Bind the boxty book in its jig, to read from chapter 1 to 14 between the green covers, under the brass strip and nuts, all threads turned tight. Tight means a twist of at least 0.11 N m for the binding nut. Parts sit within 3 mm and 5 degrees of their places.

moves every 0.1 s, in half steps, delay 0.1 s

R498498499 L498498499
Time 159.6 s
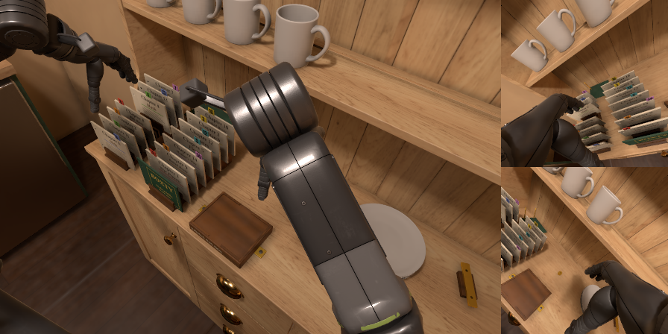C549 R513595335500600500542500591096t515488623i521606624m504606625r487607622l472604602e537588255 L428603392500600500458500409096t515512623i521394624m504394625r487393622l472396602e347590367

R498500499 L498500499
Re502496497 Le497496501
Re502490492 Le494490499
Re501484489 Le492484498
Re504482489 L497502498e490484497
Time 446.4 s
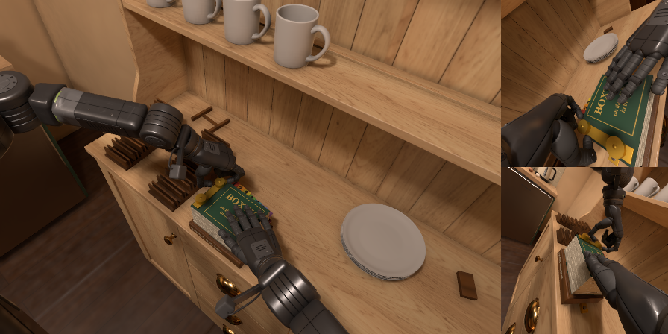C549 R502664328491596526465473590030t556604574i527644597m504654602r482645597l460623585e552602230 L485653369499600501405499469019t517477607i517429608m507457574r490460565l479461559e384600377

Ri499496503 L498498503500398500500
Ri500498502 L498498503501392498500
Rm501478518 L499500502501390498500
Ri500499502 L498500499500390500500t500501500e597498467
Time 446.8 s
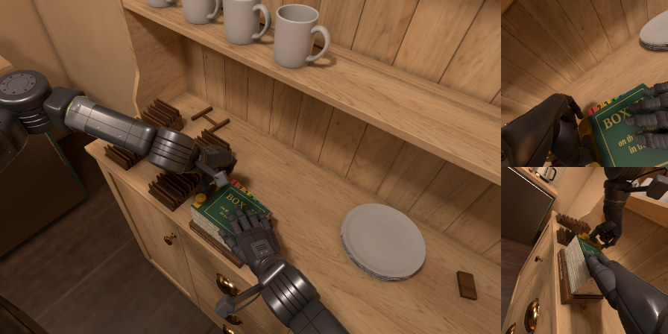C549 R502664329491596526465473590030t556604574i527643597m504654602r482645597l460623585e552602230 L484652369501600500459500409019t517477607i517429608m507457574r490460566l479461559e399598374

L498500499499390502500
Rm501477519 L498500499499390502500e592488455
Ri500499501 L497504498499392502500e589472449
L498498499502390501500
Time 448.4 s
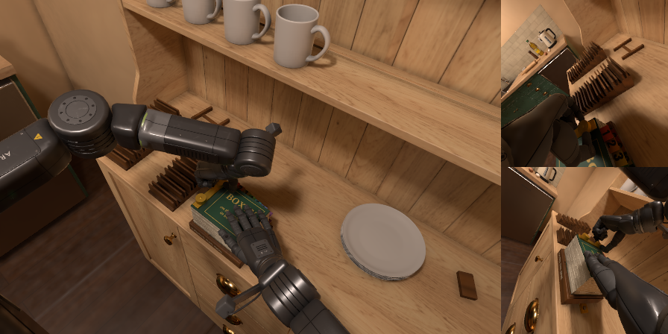C549 R502664329491596526465472590030t556604574i527643597m505654601r482645597l460623585e552602230 L484652369500600501579501438010t517471606i518437608m507457571r490460563l479461556e428593357

Rm500476520 L500500504500582500500t501496498i501507497m500500497
L500500504500600500500t501498499i501504498m500500497r500500497l500500498e439474539
L500500504499608502500t501497499i501505498m500500497r500500497l500500498
L500502504499606502500t501496498i501506497m500500497
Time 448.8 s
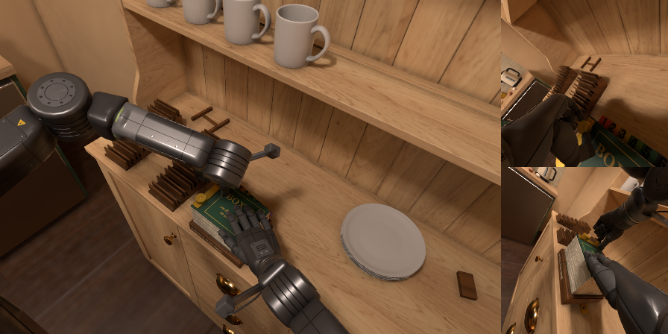C549 R502664328491596526465473590030t556604574i526643597m504653602r482645597l460623585e552602230 L484652369500600501533501406010t517471607i518437608m507457567r491460560l479461554e420591363

Rm501476520 L500502504499606502500i501507497m500500497r499499498
L500500504498610499500t501495497m500499498l500499499
L500500504498610499500t501494497i502508496m500499498
L501502503500608500500t501493497i502509496r500499499l500499499e415510525
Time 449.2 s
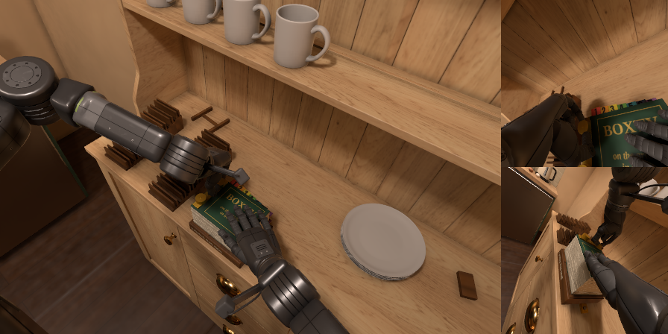C549 R502664329491596526465473590030t556604574i526643597m504654602r482645597l460623585e552602230 L484652369499600500449500414010t518471607i518437608m507456564r490459557l479460552e398589373

L501502503500604500500m500499499l500499499
Ri501498502 L501500503498598499500r500499499
L501500503498590499500r500499499
L502500501500582500500
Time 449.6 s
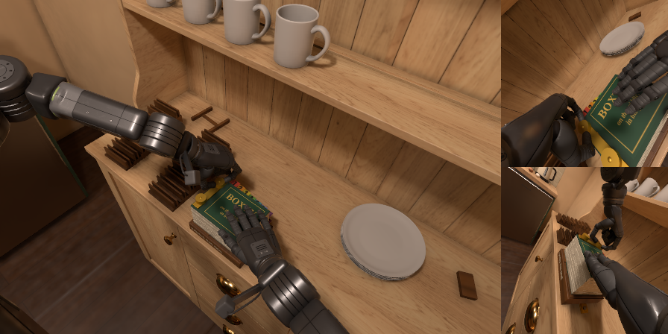C549 R502664329491596526465473590030t556604574i527643597m504654602r482645597l460623585e552602230 L485652369499600500406500467010t518471607i518437608m507455563r490458556l478459551e385592376

L502500501500578500500
Rm501476520 L502500501498578499500
L502500501500580500500e515562502
L502500501500586500500e534578496
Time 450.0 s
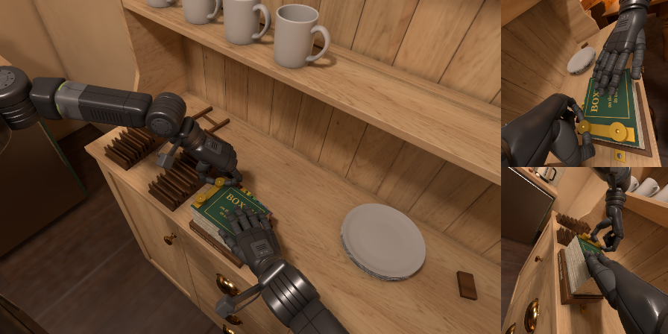C549 R502664329491596526465473590029t556604574i527643597m504653602r482645597l460623585e552602230 L485652369499600501402499522010t518471607i518437608m507455563r490458556l478459551e385601377

Ri500498503 L502500501500594500500
L502500501500592500500
Ri500498502 L502500501500578500500
Ri500499502 L500500500500554500500t500496498i500505498
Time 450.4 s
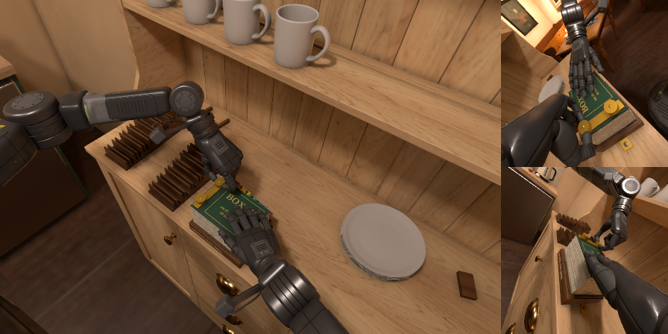C549 R502664329491596526465473590030t556604574i527643597m504653602r482645597l460623585e552602230 L485652369500600500433500574010t519471607i518437608m507455563r490458556l478459551e397610374

L500500500500530500500t500499500i500501500
Rm501476521 Lt500501500i500499500
Ri500497503 L499500502501500503500t499502500i500498500
Ri500496504 L499500502501486503500t499503500i500498500
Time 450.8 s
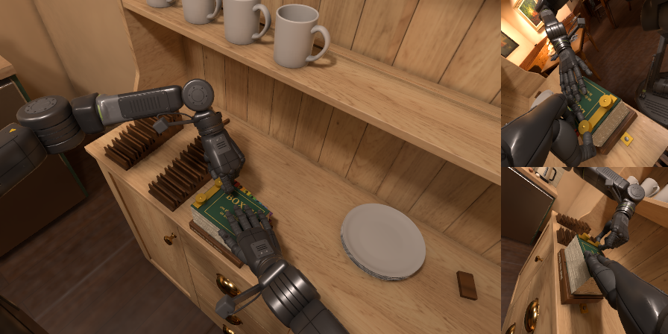C549 R502664328491596526465472590030t556604574i527643597m504654602r482645597l460623585e552602230 L485652369500600500443500582012t519473607i518436608m507455563r490458556l478459551e401610373

Ri500497503m501477520 L498500503502468501500t499503500i500497500
Ri500499501 L497500505500444500500t498506501i499494500m500501504r500502502l500501502
L496500502500422500500t499504499m500502507r500502506l500502505e433484517
L496500502500410500500t499501499m500502507l500501504
